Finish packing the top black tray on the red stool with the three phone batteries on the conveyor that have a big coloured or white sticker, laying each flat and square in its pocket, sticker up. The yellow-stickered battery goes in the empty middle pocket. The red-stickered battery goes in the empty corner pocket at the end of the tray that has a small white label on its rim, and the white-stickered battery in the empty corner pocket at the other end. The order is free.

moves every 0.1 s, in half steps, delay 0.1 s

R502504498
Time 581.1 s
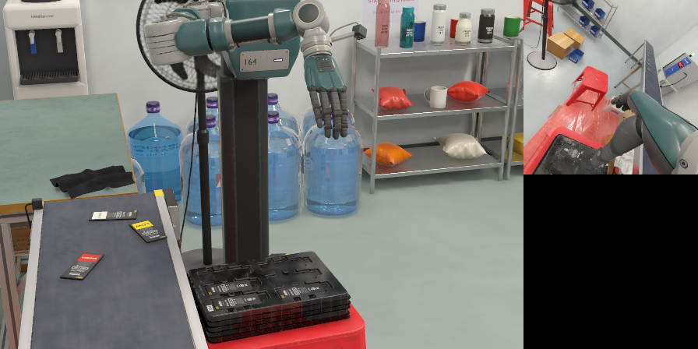C521 R536613626501600500524500403096t515488623i521606624m504606625r487607622l472604602e448578666

Rm500498500
Ri498500500m500481499r500489501l500498501
R504502499i496500500m500456485r500458494l502476507
Ri495500500m502445462r502437467l506446496
Rm502459456r503450448l507439468
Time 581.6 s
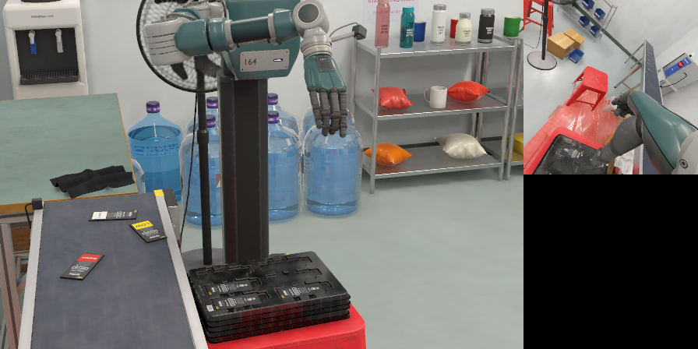C521 R536613626501600500524500403086t515488623i518605624m504572617r487576620l473589608e448578666

Ri498500500m502483469l505462455
Rl501489465
Rm500499494l500500486
Rm500500496r500500495l501500495
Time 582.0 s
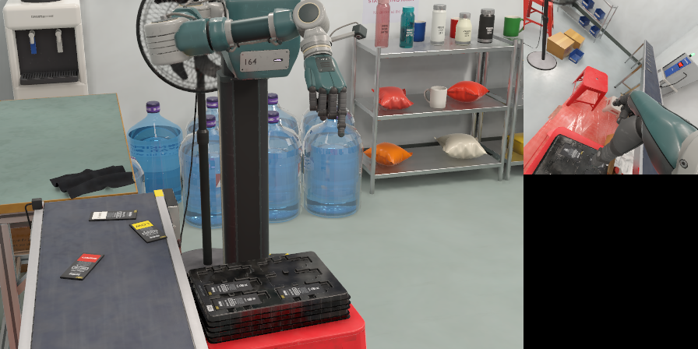C521 R536613626501600500524500403072t515488623i515605624m506544578r490540571l478538564e448578666

Rl501501497
R506506501504500497500r500501497l500501497
R511508506506502491500l500501499
R519512513511506483500e492504500
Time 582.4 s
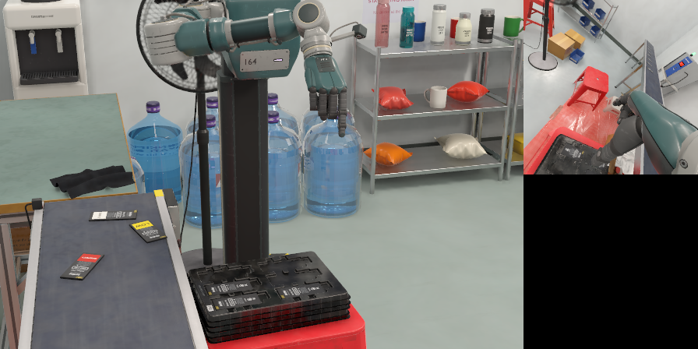C521 R537613627504600502523501403072t515488623i515605624m506544575r490540566l479539560e448579666

R526512517516508478500e490500502
R533514524521510471500e490500500
R537514529528512466500e488510500
R542506536535516460500e486504501
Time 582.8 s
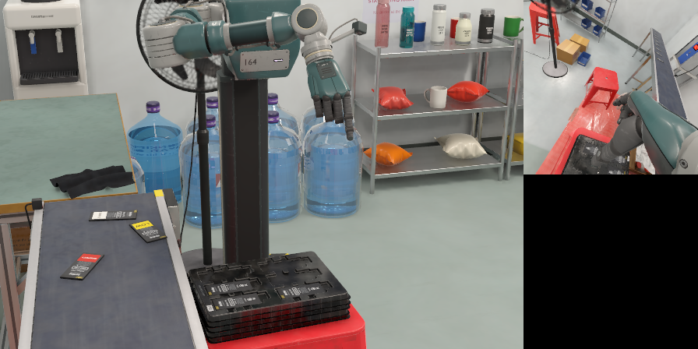C521 R543614633523596515517511402072t515488623i515606624m506544575r490541566l479539560e447580666

R547508541542520455500e484512501
R552494545547524452500
R551488549555528448500e482516500
R551480549565532446500e476510501
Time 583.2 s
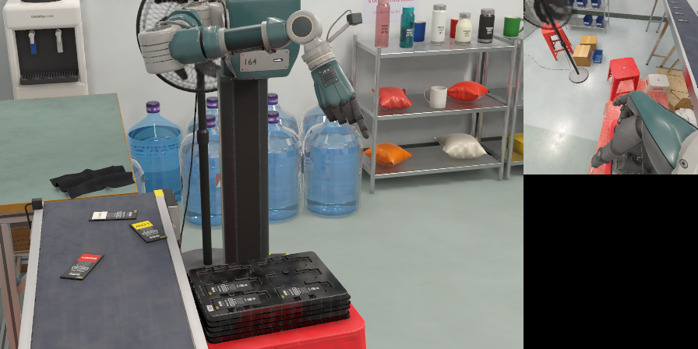C521 R553614641552579534511534406072t515488623i515606624m506544575r490541566l479539560e445583667

R548466545574536444500e472510504
R545456540582538443500e476516503
R539442531592542442500e473516506
R531434520603544444500e471522506
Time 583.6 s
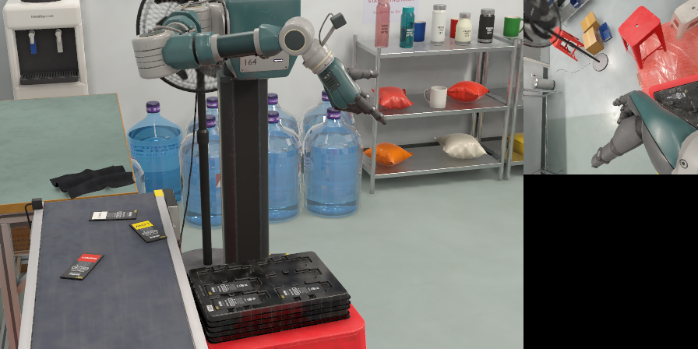C521 R564602652588521544512579439072t515488623i515606624m506544575r490541567l479539560e440587667

R522422506611544445500e471516506
R507426486619544445500e471520506
R495422466628544446500e465522509
R481432449636544446500e469520508
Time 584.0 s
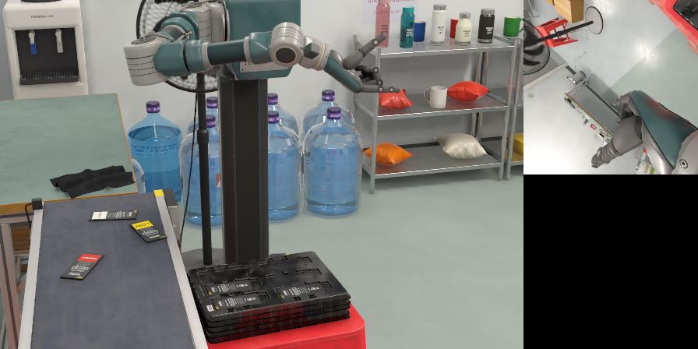C521 R567585650594467512533594498072t515488623i515606624m506544575r490541567l479539560e436589668

R470446433642542445500e464522511
R455466419646540444500e466518511
R443484410646538444500
R434506405643538442500
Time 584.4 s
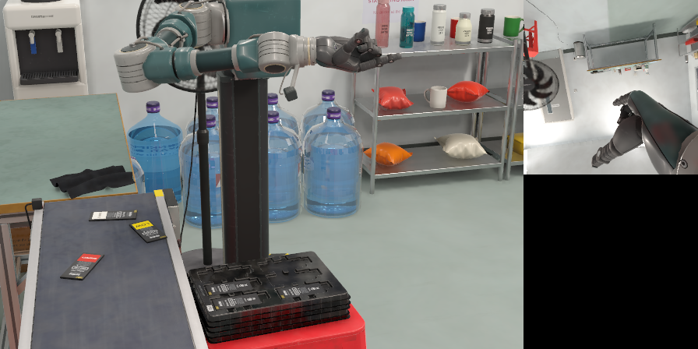C521 R558574634570457443571542557072t515488623i515606624m506544575r490541567l479539560e430593670

R426526407636540444500
R419544414626542446500
R411558424617546452500e458502517
R408568437608548458500e457496517
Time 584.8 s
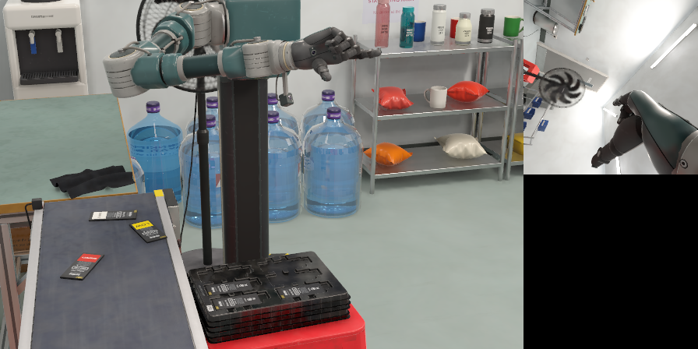C521 R541582614540509409585461534072t515488623i515606624m506544575r490541567l479539560e423597672

R407572454597548464500e458490517
R408580470588548470500e462490516
R409578486581548475500
R413578501576546481500
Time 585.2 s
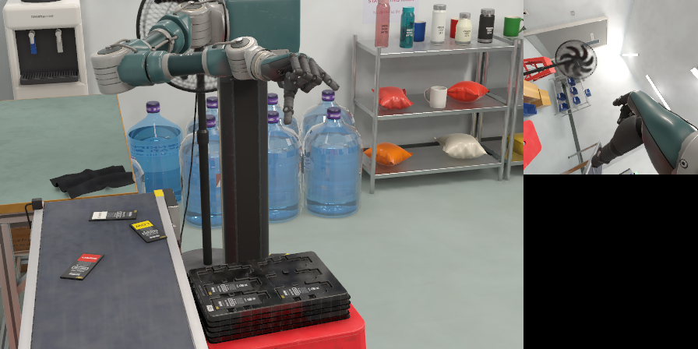C521 R521599607520560423572438470072t515488623i515606624m506544575r490541567l479539560e416596676

R420574516571542486500e467486517
R426570527567540488500
R434562536561538490500
R441556541556536493500
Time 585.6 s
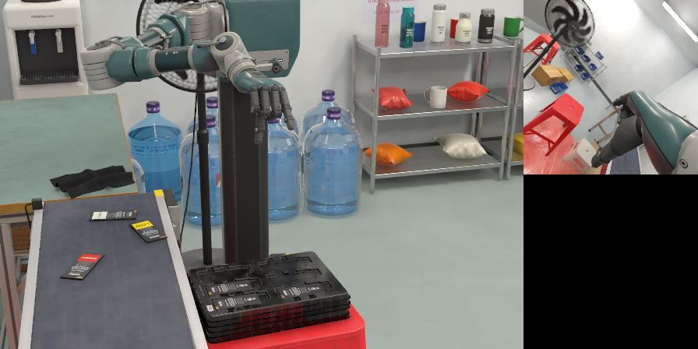C521 R503614612511589456550457425072t515488623i515606624m506544575r490541567l479539560e409594679

R450548543550532494500e475490515
R457540541544530495500e480486512
R463532540536526497500
R471528537531520500500
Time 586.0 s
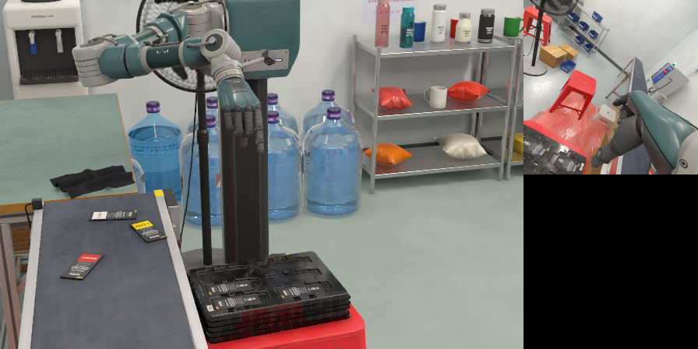C521 R492624624509599488527486405072t515488623i515606624m506544575r490541567l479539560e404593682

R477522529525516501500
R484514522518512500500
R490510512512508500500
hold
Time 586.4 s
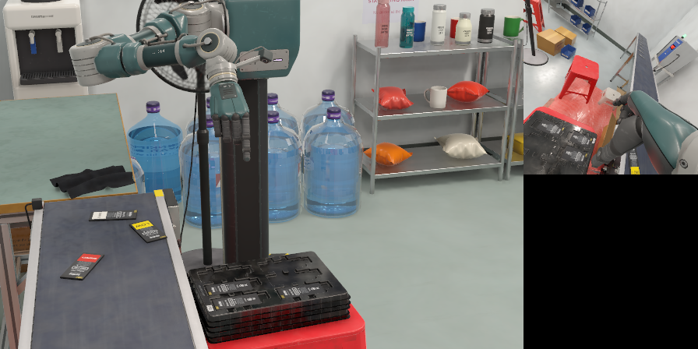C521 R488627629509600500519498402072t515488623i515606624m506544575r490541567l479539560e403593683

R502504500
hold
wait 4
R503504495
hold
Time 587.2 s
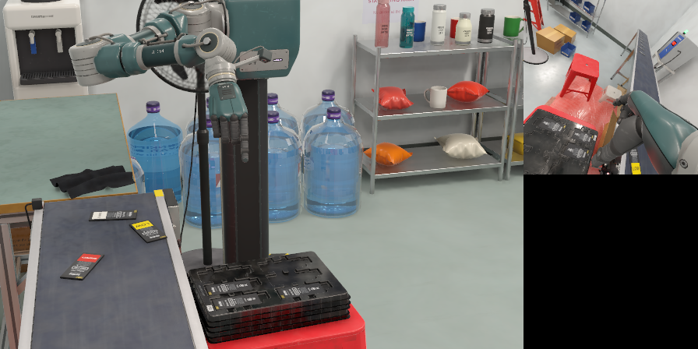C521 R488627629509600501518500402072t515488623i515606624m506544575r490541567l479539560e402593683

R504506497
hold
hold
R476510501t500503501i500497501
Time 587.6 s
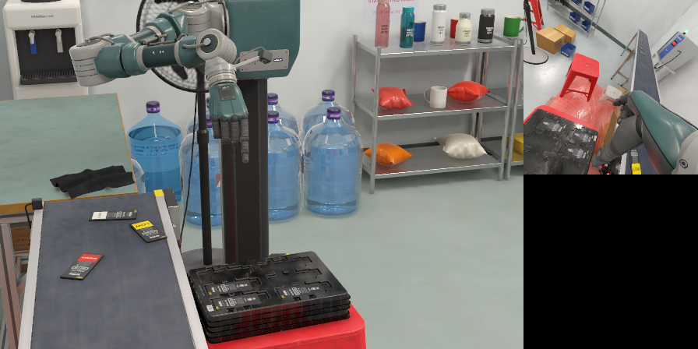C521 R488628629509600501518500402072t515488623i515606624m506544575r490541567l479539560e403593683

R448518504502502498500t500508502i500492502
R430522506502504498500t500511501i500489501
R430524506502504498500t500512500i500487499
R432524506500504498500t500509498i500489494
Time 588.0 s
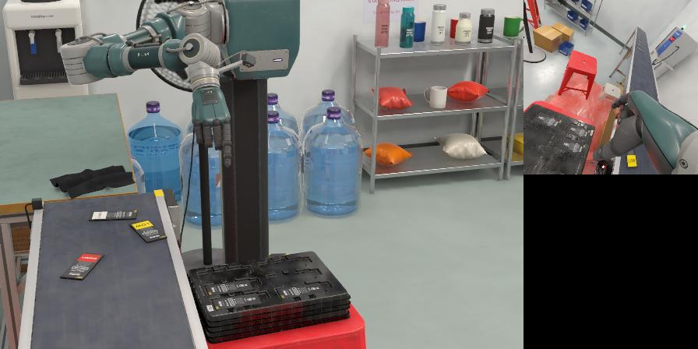C521 R477630630510599502516500401057t515497625i515595626m506544575r490541567l479539560e396594689

R432524506502506498500t500509493i500490490
R432522506502504498500t500506493i500496492
R432522506502504498500t500503494i500498494
R430522506500504498500t499503493i499499497
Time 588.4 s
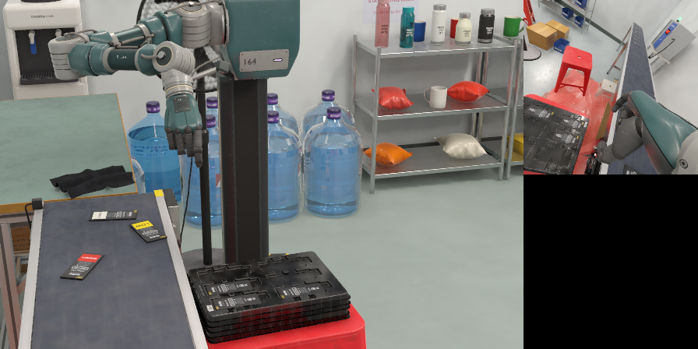C521 R463635632512599502513500401040t515508618i516583616m506544575r490541567l479539560e386593700

R430522506500504498500t500505498i500496499m500500499r500500499l500500499
R429524504502504498500t500502497i500500499
R431526504502504498500i500501500
R434528505501504496500
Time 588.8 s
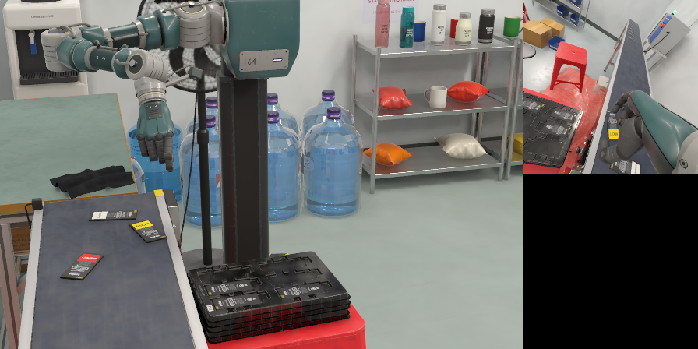C521 R448639633514599502511500401036t515512614i515581613m506544574r490540566l479539559e378591711

R434530505499504496500m500500501
R434530505502506498500
R434532505
R436536505500504498500
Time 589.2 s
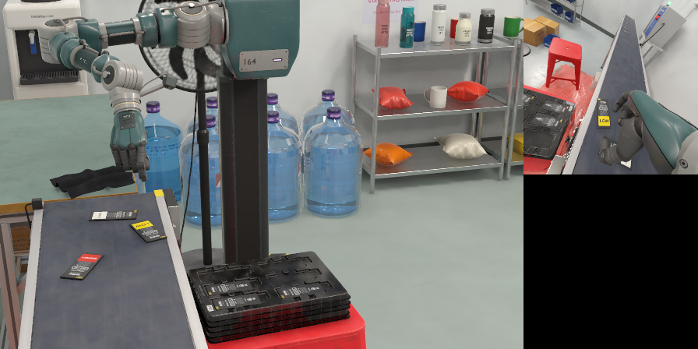C521 R434644635516599502507500400037t515511613i515582614m506544575r490540566l479539559e373587721

R440540504500502498500
R445540503
R456536503
R474526501
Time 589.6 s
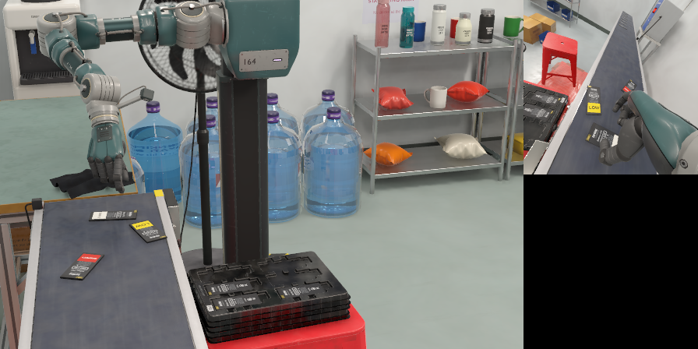C521 R422652636517598501506500400037t515511613i515583614m506544575r490540566l479539559e371585727

hold
hold
hold
R502502500
hold
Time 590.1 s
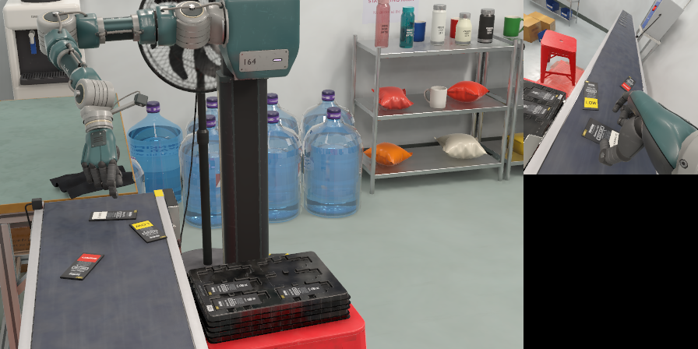C521 R419654636517599501506500400037t515511613i515583614m506544575r490540566l479539559e371584729

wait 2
R502534498500498500500
R500562500500494500500
R498574500
R498560500
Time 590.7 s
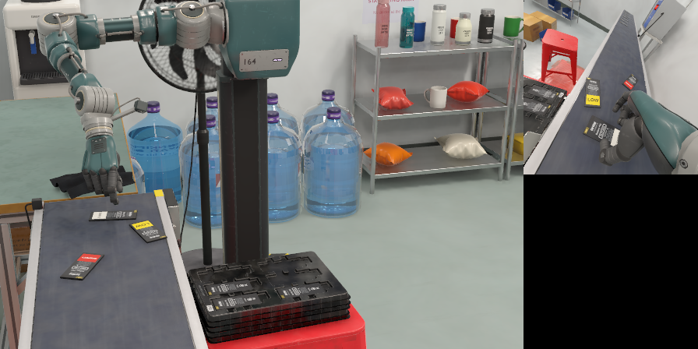C521 R419662636517598502509500400037t515511613i515583614m506544575r490540566l479539559e372586727

R502546500
R502532500
R502516498
R502514498
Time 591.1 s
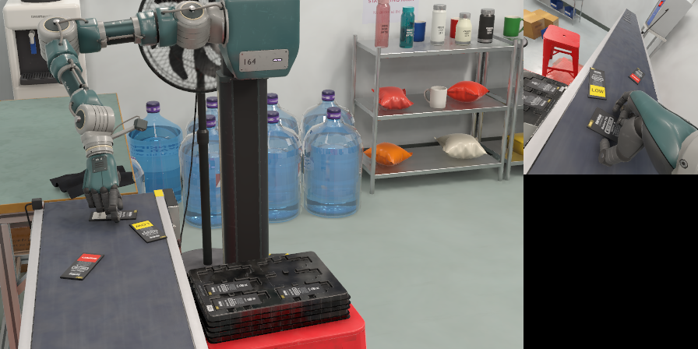C521 R419669637517598502509500400037t516511612i515583614m506544575r490540566l479539559e372588725

hold
Rt499500501
Rt500503496i500497496
Rt501505495i501495494
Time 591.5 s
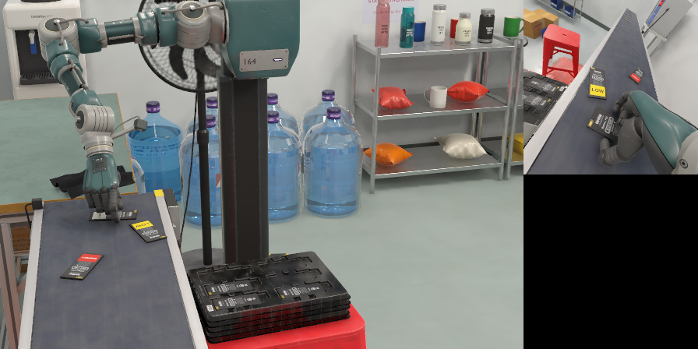C521 R419669637517598502509501400037t516511612i515582613m506544575r490540566l479539559e372588725

R502510498t500506495i501495495
R502506498t500505498i501496498
R504506499t500505499i500496499
Rt500501500i500495500
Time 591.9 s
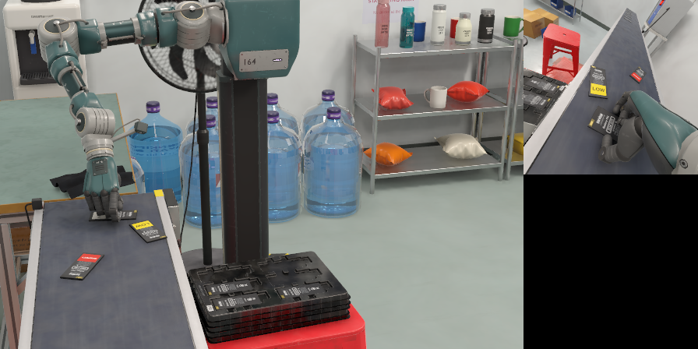C521 R419670636517599502509500400027t516518607i516576608m506544575r490540566l479539559e372588724

R502506500t500499500i500495500
Rt501504499i501496499m500500499
Rm500500497r500500498l500500499
Rt500506499r500500497l500500498
Rt500505499i500496499m500500497
